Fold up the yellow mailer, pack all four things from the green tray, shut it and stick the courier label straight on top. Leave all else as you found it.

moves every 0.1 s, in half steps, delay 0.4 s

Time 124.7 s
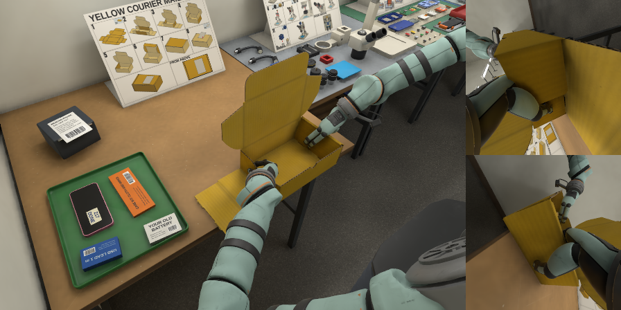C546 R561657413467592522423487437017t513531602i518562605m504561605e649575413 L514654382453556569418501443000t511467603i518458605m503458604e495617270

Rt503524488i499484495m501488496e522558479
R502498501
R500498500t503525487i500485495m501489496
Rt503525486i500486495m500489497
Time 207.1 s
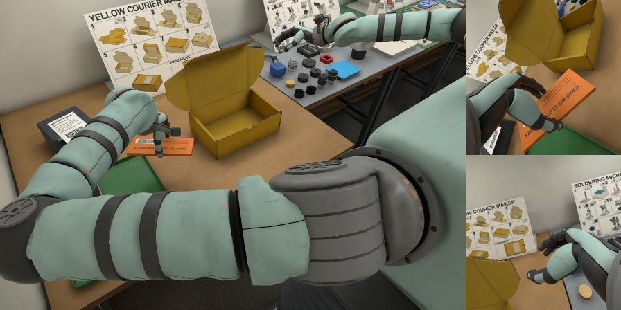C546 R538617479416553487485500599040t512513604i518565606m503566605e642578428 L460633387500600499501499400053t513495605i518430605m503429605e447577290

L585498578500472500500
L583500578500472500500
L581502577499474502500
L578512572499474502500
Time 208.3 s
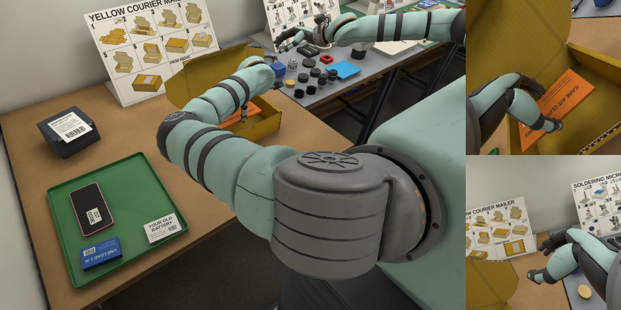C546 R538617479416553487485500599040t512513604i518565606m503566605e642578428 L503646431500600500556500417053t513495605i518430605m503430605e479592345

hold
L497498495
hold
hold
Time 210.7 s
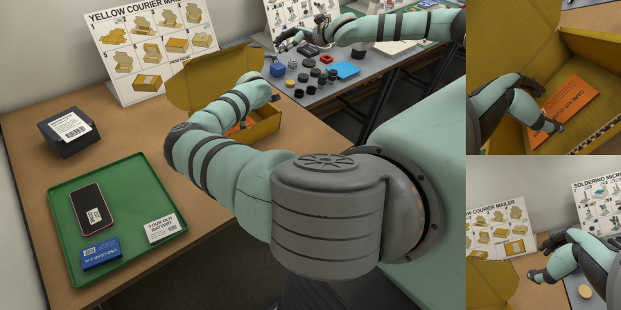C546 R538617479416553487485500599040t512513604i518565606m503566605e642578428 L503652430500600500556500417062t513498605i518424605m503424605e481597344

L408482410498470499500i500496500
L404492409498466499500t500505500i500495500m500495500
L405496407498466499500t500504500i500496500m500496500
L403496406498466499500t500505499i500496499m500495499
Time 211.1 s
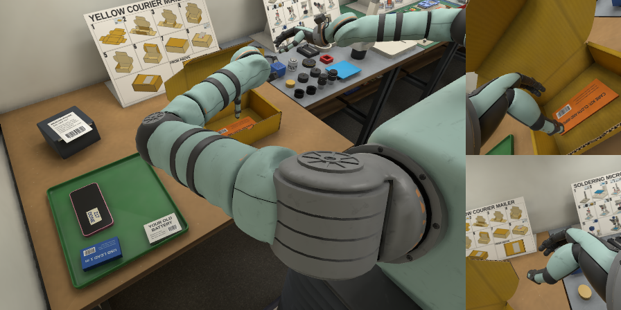C546 R538617479416553487485500599040t512513604i518565606m503566605e642578428 L496634422500600501563501422066t513500605i518421606m503421605e472589341

L403496406498464501500t500504499i500497499m500496500e457478418
L402498410498460501500t500504499i500497499m500496500
L399500413498454499500
L401504420498448499500
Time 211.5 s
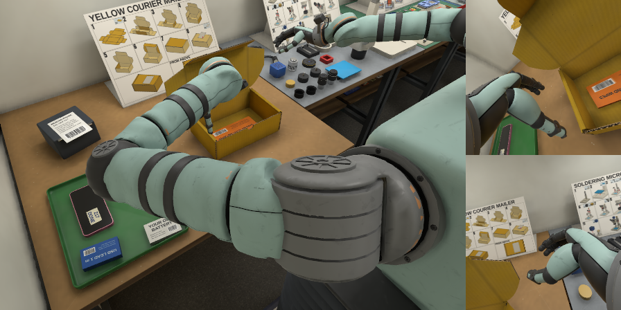C546 R538617479416553487485500599040t512513604i518565606m503566605e642578428 L477633405500600501578500437077t513505605i518415605m503416606e459588324

L407506430498444501500
L413506438498444501500
L416504441500444500500
L418506441500444500500
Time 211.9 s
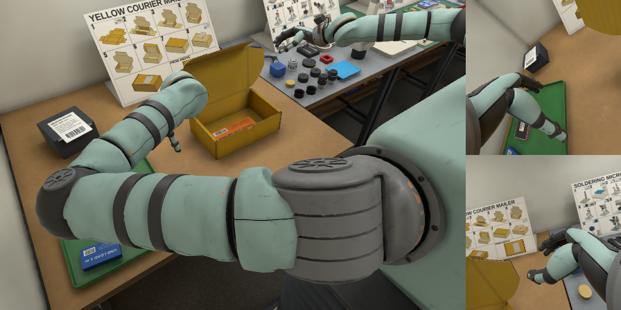C546 R538617479416553487485500599040t512513604i518565606m503566605e642578428 L453633383500600501595500468081t512510603i518411604m503411605e451583306

L418506441499444502500
L418510443498444501500
L421520446498446501500
L439538457499460502500
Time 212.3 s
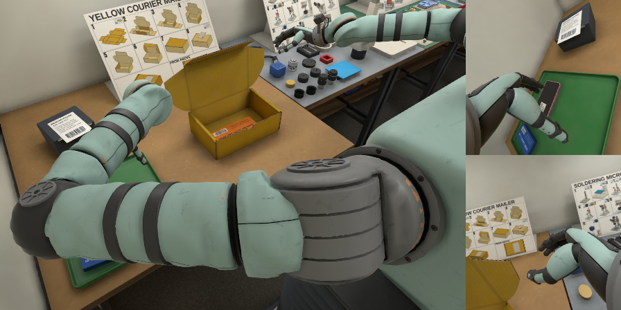C546 R538617479416553487485500599040t512513604i518565606m503566605e642578428 L434635370501600501599499510081t512510603i518411604m503411605e449580298

L469558475499480502500
L492552492499494502500
L501524498
hold
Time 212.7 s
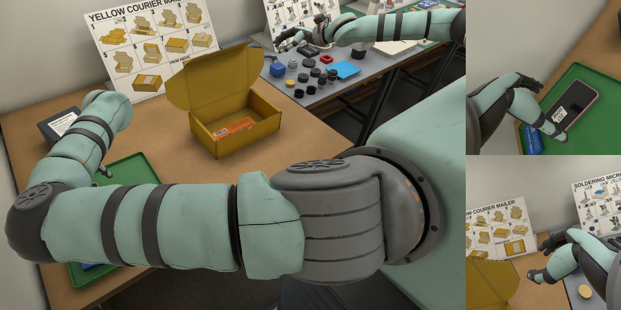C546 R538617479416553487485500599040t512513604i518565606m503566605e642578428 L416639358501600500587499549081t512510603i518411604m503411605e448580297

L503498497
hold
L502508499t500499501m500501500
L502526501500502500500
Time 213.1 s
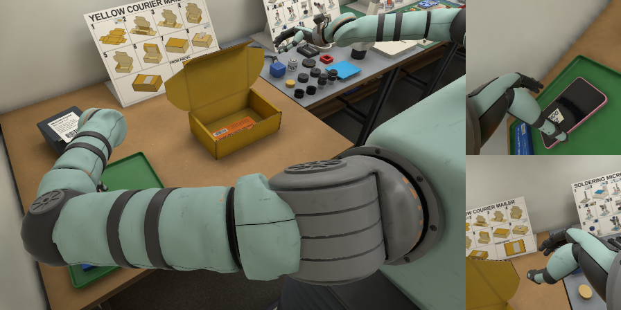C546 R538617479416553487485500599040t512513604i518565606m503566605e642578428 L413648356500600499584500554081t512510603i518411604m503411605e449584298

L504540501i500503501m501500500
L504544499502504501500t500493502i500507502m500502500
L502534499t500498501i500503501m500501500
L502518499t500499500i500499500m500502500
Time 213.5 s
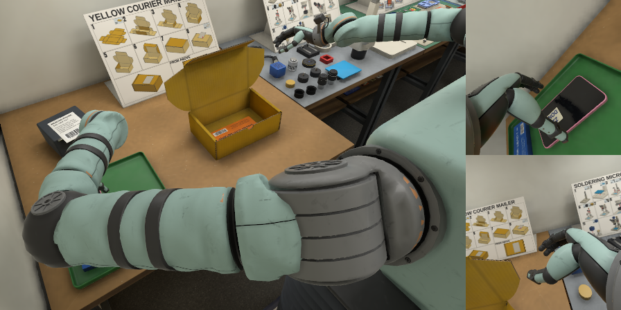C546 R538617479416553487485500599040t512513604i518565606m503566605e642578428 L413650356500600500585500553081t512510603i518411604m503411605e450585298

L502506499
hold
hold
Lt500499501i500502501m500503500
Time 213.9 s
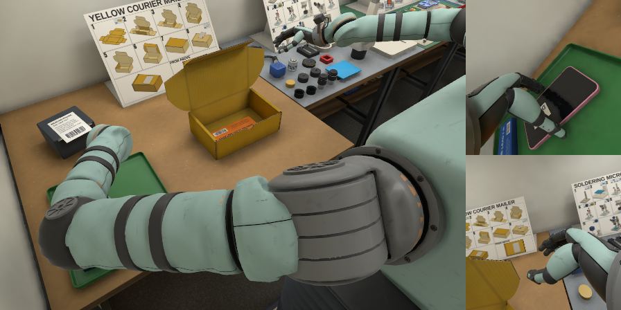C546 R538617479416553487485500599040t512513604i518565606m503566605e642578428 L414659356500600500586500552079t513506605i518416606m503413605e451590299

Lt500496501i500504501m500505500
Li500504500
Lt500496500i500504500m500505500
Lt500497499i500503499m500505500
Lt500497500i500504500m500505501
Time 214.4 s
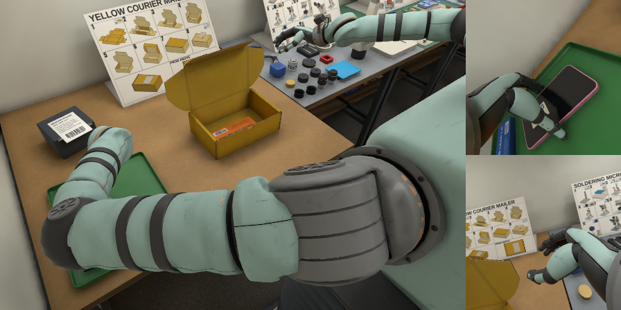C546 R538617479416553487485500599040t512513604i518565606m503566605e642578428 L414659356500600500586500552081t513507604i518413605m503413605e452590300

Lt500496500i500504500m500505500
Lt500499500i500505500m500505500
Li500501500m500505500
Lt500497500i500501500m500501500
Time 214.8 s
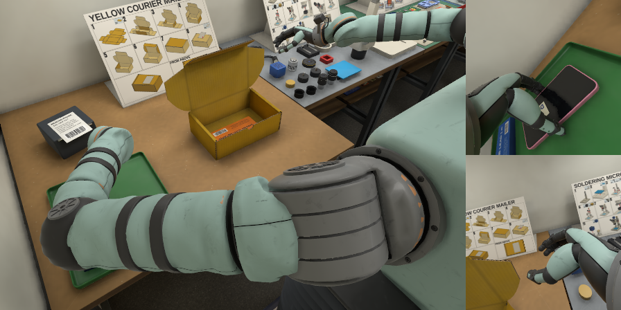C546 R538617479416553487485500599040t512513604i518565606m503566605e642578428 L414659356500600500586500552071t513502605i518419605m503418605e452590300

Lt500489501i500505501m500502500
Lt500483501i500510501m500504500
Lt501481501i500511501m500505500
Lt501482500i499512500m500507500
L501496498
L501486498
L501472498
L501452498
L502434499
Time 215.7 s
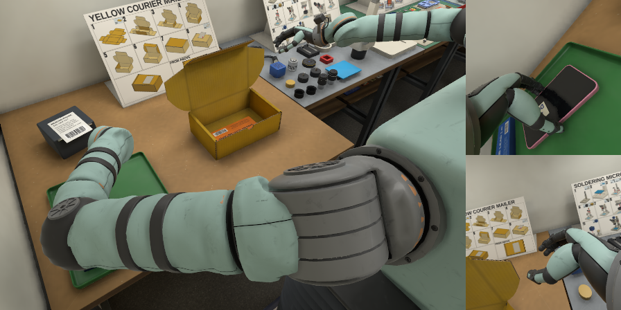C546 R538617479416553487485500599040t512513604i518565606m503566605e642578428 L414659357500600500586500552065t513499605i518422605m503421605e452590300

L502430499
L501434498
L501458498
hold
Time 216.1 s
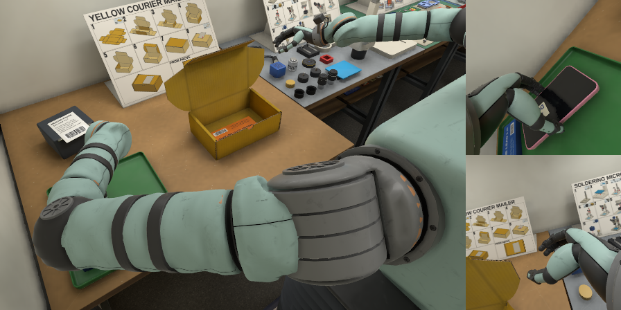C546 R538617479416553487485500599040t512513604i518565606m503566605e642578428 L414654357500600500586500552065t513500605i517422605m503422605e450588298

hold
hold
L502494499
hold
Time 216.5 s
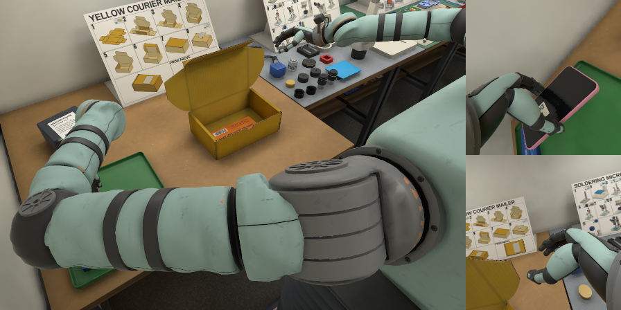C546 R538617479416553487485500599040t512513604i518565606m503566605e642578428 L414642356500600501586500552065t513500605i517422605m503422605e449582296

L510478503500506500500
L524446512500514500500
L544442528500528500500
L565466542500542500500
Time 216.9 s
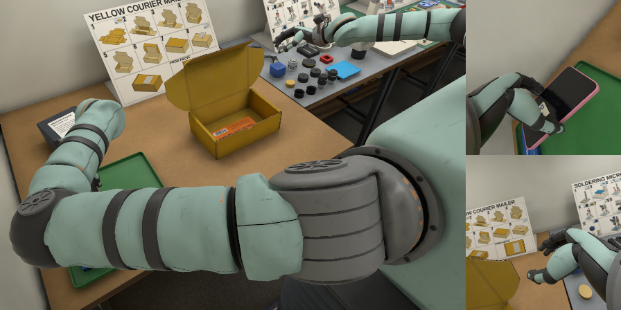C546 R538617479416553487485500599040t512513604i518565606m503566605e642578428 L414642357500600500586500552065t513500605i517422605m503422605e449582296

L580486550500550500500t499482500i500511501m500506500
L583494553500552500500
L581496552501554498500
L581496552501554498500
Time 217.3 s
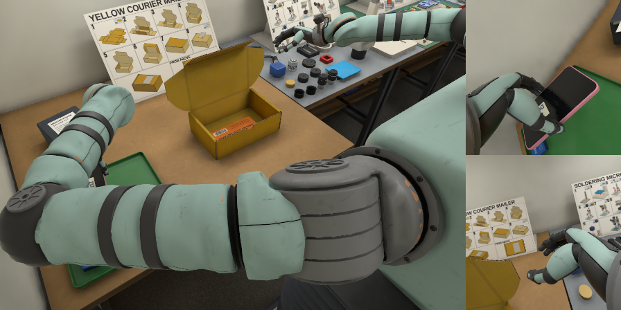C546 R538617479416553487485500599040t512513604i518565606m503566605e642578428 L419634360500600500591500541065t513500605i517422605m503422605e448578295

L583496553500554500500e506512531
L588496558501554498500e511514538
L590496565501550498500e514518547
L593496572502546499500
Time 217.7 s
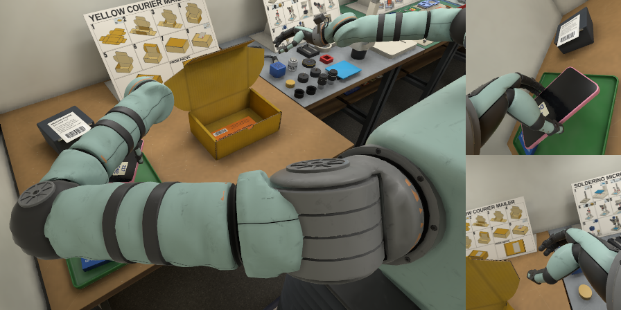C546 R538617479416553487485500599040t512513604i518565606m503566605e642578428 L439633373500600500600500497065t512500605i518422606m503422605e448580298

L592498576501540498500t502483500i500512500
L587498577500532500500
L585498576502530501500
L587498579502528499500
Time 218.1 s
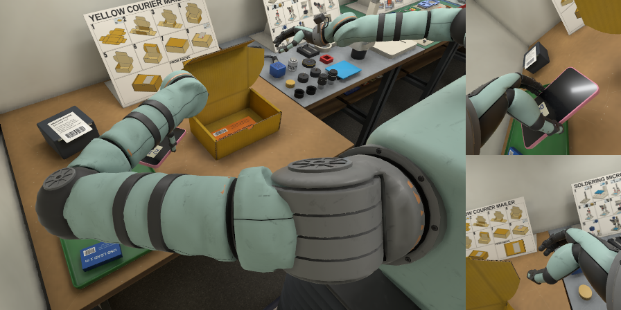C546 R538617479416553487485500599040t512513604i518565606m503566605e642578428 L458633387500600499591500459065t511499605i518422606m503422605e451583306

L585498578502528499500
L585498578502528499500
L583502576502528499500
L580506575502526501500e561498566
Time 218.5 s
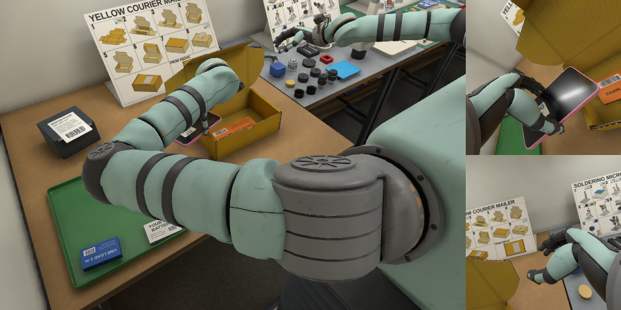C546 R538617479416553487485500599040t512513604i518565606m503566605e642578428 L477633405500600499578500437065t512500605i518423605m503422605e458587322

L563526560502520501500e555504552
L534556536502512499500
L510572517502506499500
L498572506
